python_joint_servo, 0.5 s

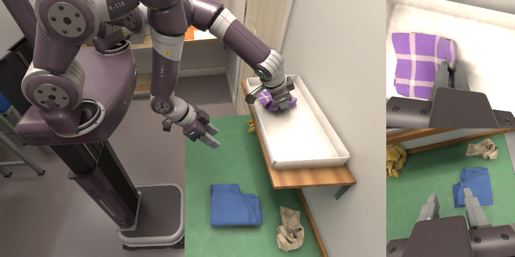R joints -14 35 31 128 11 -53 5, 411 -135 1121, 62 0 -78, 0 -100 0, 44. L joints -27 80 -12 55 143 -44 -124, 663 -15 1145, 45 24 -86, 12 -97 -21, 11. Torso joints 982. Base. Camera 372 -583 1653, -4 68 -73, 100 -2 -7
right.servo_j([-0.252, 0.613, 0.543, 2.240, 0.196, -0.924, 0.080])
right.gripper.move(0.044)
left.servo_j([-0.474, 1.394, -0.202, 0.966, 2.490, -0.762, -2.168])
left.gripper.move(0.011)
torso.move(0.982)
base.move(0.000, 0.000, 0.000)

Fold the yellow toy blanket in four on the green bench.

left.servo_j([-0.518, 1.452, -0.218, 0.860, 2.510, -0.828, -2.177])
left.gripper.move(0.031)
